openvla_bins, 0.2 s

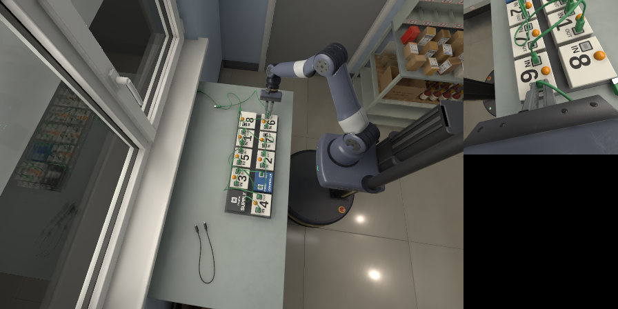R 200 -229 1271, -8 87 48, -99 -13 5, 12. Base. Camera 1935, -1 -38 -93

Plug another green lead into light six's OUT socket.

128 129 129 129 128 128 0 128 128 128
